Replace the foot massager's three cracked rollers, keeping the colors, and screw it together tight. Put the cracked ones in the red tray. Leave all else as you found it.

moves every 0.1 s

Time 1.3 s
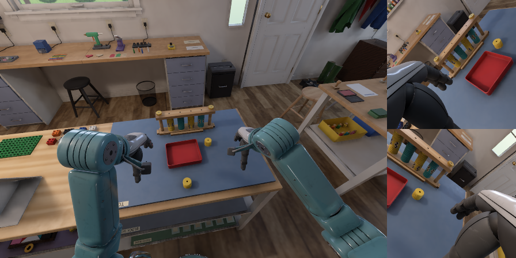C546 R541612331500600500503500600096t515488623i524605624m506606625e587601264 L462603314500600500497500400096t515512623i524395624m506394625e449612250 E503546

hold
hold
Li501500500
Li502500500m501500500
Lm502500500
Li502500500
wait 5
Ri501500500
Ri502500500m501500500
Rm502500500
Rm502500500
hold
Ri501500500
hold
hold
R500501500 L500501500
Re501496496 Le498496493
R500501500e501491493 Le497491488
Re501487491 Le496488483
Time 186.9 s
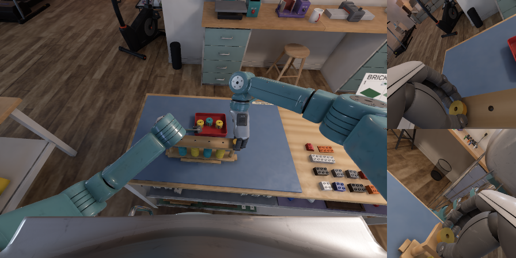C556 R541631325500600501488501401020t515530623i524565625m506564624e585565300 L475631329500600500539500408019t516472624i524438625m506437624e429603262 E500556

R500500500499559500500t501512497i499495499 L499501500499560500500e438481503
R500500500499560500500t501514496i499493498m500494498 L499501500500561500500
R500500500500560500500t502516496m500493498 L499501500500560500500
R500500500500559500500t502516495i498492498 L499501500499559499500
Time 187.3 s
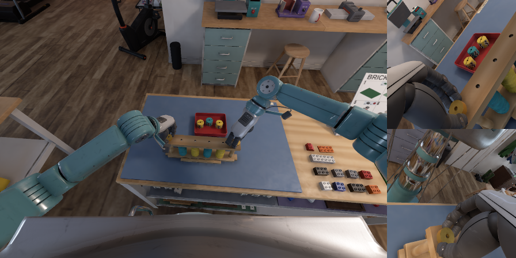C556 R541631325501600500416501445019t515530624i524565625m506563624e603568289 L475631329499600500454500411019t516472624i524438625m506437624e406593265 E500556

R500500500500557501500t502517495i498491498m500492498e537497466 L499501500499557499500
R499500501500554501500m500492497 L499501500499554499500
R499500500500550501500 L498501501500551499500
R498501500500548501500e513513471 L498501501500550499500
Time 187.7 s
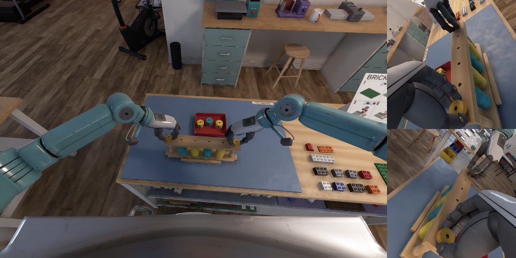C556 R541631325501600500401501513019t515530624i524564625m506563625e616567277 L475631329499600500408499461019t516471624i524438625m505437624e400581275 E500556

R498501500500549501500e501534465 L499501501499550500500
R498500501500551501500t503519494e489546464 L499501501499551500500t499484495i498509497
R499501501500554500500 L499501501500554500500
R499501501500558500500 L499501501500558500500
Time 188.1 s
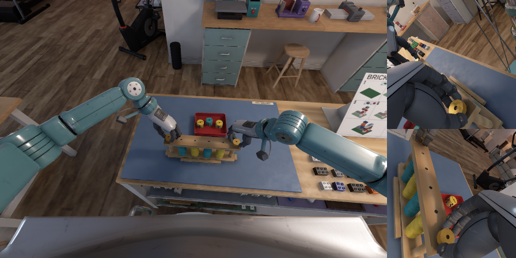C556 R541631325500600500434501575018t513530624i524564625m506563625e614582263 L475631329500600500405500533019t516471624i524437625m505436624e411577287 E500556

R499501502500560500500 L499501501500560500500e551479533
R499501502500561500500 L500501501500560500500
R499500501500561499500 L500501501500560501500
R500501500500561499500 L500501500500561501500e548480515
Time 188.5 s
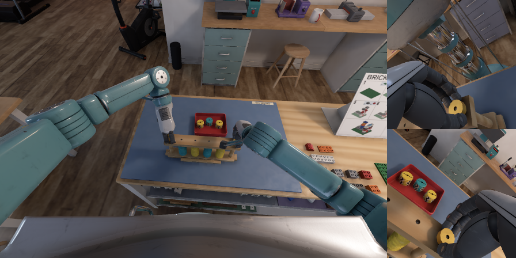C556 R541631325499600500524500597018t513530624i524564625m506563625e594599260 L475631329501600501473500596019t515471624i524438625m505436624e432569299 E500556

R499501500500549499500t503510498i499496499m500496499 L500500500499549501500t500492498i499504499m500504499
R499500500499529499500t499500500i500499500m500499500 L500500500499528501500t500499500i500500501m500500501
R499500500499512499500t500499500i500501500m500501500 L500501500500512500500t500501500i500499500m500499500
R499501500t500499500i500502500m500502500 Lt500501500i500498500m500498500
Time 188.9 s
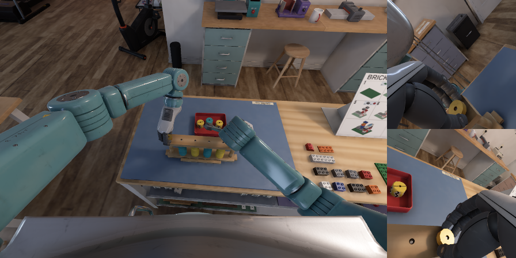C556 R541631325500600500567500575021t512528624i524564625m506564625e579604262 L475631329500600500521500598021t516472624i524436626m505435625e442565301 E500556

Rt501499500i500503500m500502500 Lt500502499i500498499m500498499
Rt501498500i500503500m500503500 L500500500t500503500i500497500m500497500
Rt502493500i500506500m500508500 Lt500507500i500492500m500492500
Rt502492500i500506500m501507500 Lt500505500
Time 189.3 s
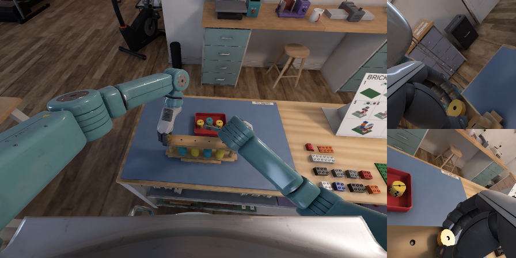C556 R541631325500600500567500574028t513525624i524568625m506568625e579604262 L475631329500600500522500598028t515475624i524433625m505432625e441565301 E500556

Rt502495500 Lt500504500m501496500
Rt501499500
R500499500500487500500 L500499500500487500500
R500496500500464500500 L500496500500463500500e476502499
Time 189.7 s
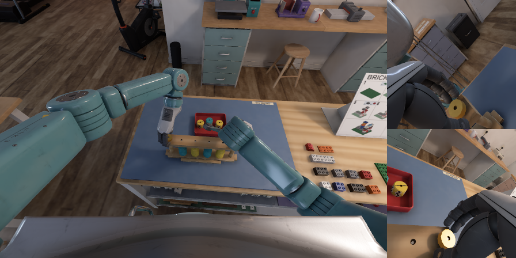C556 R541631325500600500562500579037t515520624i524573625m506573625e581603262 L475631329500600500515500599037t515479624i524427625m506427625e441565301 E500556

R500495500500446500500 L500496500500446500500e459506494
R500497499499440500500 L500497500500440500500e449511488
R500499499499439501500 L499499500500439500500
R500500499500439501500 L499500500500439500500
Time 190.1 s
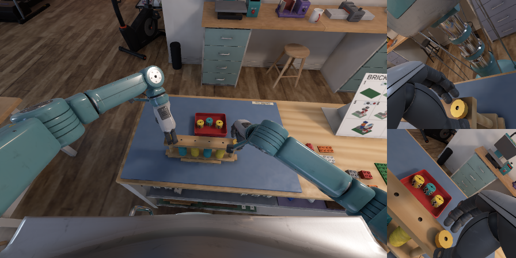C556 R541630325501600499484501599037t515521624i524573625m506573625e605592260 L475630329499600501438499578037t515479624i524427625m506427625e421569296 E500556

R500499500500441501500 L500500500500440499500
R500499500500443501500e528458521 L500499500500442499500e452508470
R500499501500445502500e519454531 L500499500500445499500
R502499502499449501500e508460534 L501500499500449499500e469507473
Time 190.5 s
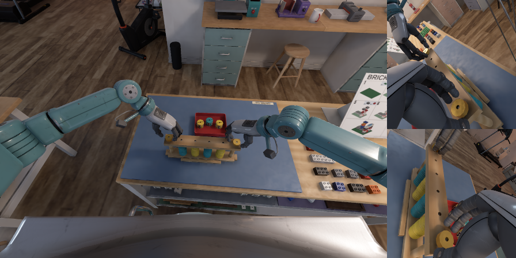C556 R541630324501600500415501553037t515521624i524573625m506573625e617574269 L475630329499600500400499505037t515479624i524427625m506428625e402573284 E500556

R502498503500451501500 L502500499501451499500e483521468
R501499501500449501500 L502499499501449499500e499540461
R500499500500445501500 L500499500501445499500e512546460
R499500500500442500500 L499501501500441500500
